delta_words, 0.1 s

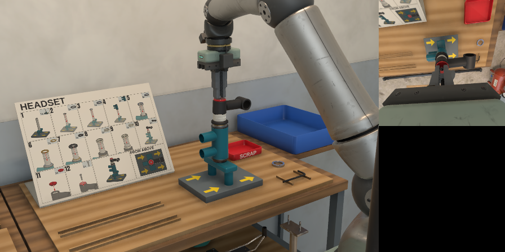R 74 291 1200, 0 100 0, 86 0 50, 9. Camera 581, -1 30 95, 100 3 0

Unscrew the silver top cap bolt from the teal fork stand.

R ccw 19 close 9
